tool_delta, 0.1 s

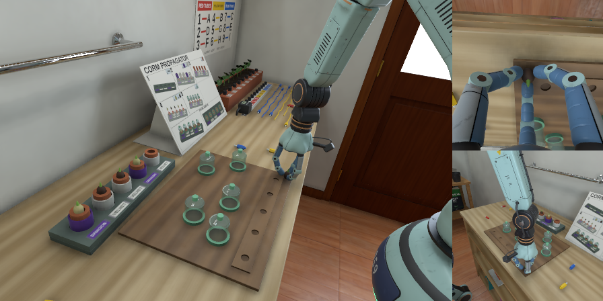R 237 453 697, -2 100 1, -74 -1 -67, 17, tips 0 -16 146, 15 9 146, -14 8 147. Base. Camera 481, 5 49 87, 99 -11 0

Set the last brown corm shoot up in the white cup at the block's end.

R500500500500500500484t500499500i501500500m505498500 B500500500
